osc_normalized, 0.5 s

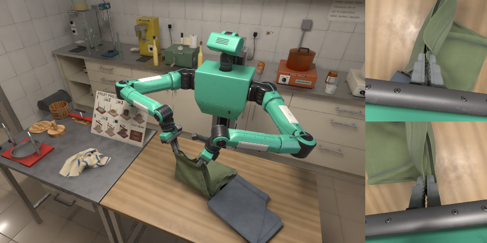R 560 -84 208, 9 37 -92, 97 -23 0, 5. L 590 53 207, -1 -38 -92, -100 1 0, 6. Camera 1311 291 985, -74 -34 -58, -41 91 0

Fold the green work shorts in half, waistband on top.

[-0.458, 0.098, -0.022, -0.006, -0.003, 0.022, 0.92, -0.478, 0.097, -0.016, -0.001, 0.000, -0.098, 0.91]
